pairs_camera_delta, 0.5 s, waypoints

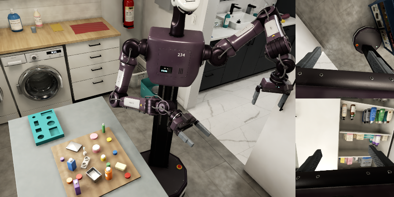R 217 168 972, 63 61 -48, 72 -24 65, 110. L 558 21 1080, -6 80 60, -99 -11 5, 110. Base. Camera 1085, 5 -80 -60

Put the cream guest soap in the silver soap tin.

R: position x=-130 y=+92 z=+44 rotation rx=+41.4 ry=+44.8 rz=+4.8 | L: position x=+0 y=+0 z=+0 rotation rx=-0.1 ry=+0.0 rz=+0.0 | base forward=+0 left=+0 turn_left=+0.0
